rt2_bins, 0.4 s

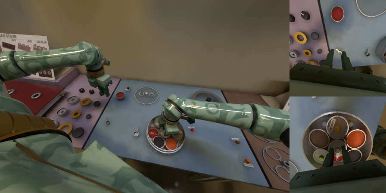R 368 54 59, -1 0 -100, -82 -57 1, 24. L 342 409 180, -1 1 -100, 0 -100 -1, 25. Base. Camera 128 40 553, 59 34 -73, 50 -87 0

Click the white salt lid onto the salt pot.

0 136 111 155 128 128 128 184 128 128 128 128 128 128 198 128 128 128
